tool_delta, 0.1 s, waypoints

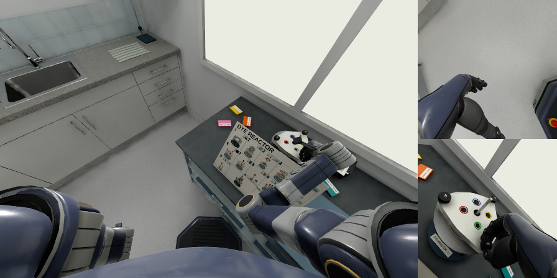R 434 590 308, 0 100 1, 56 0 83, 15, tips 5 34 123, 24 60 125, 6 66 125, -10 41 57, -21 40 52. L -466 976 -58, 43 81 -40, 71 -58 -41, 96, tips 15 12 123, 21 -106 124, 4 -106 125, -13 -107 122, -28 -104 102. Base. Camera 1570, 0 82 57, 100 0 0

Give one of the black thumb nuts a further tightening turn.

R497500499501499522486t518520493i498493497m499486495r500501499l501500500 L500501500500500500500 B500500499
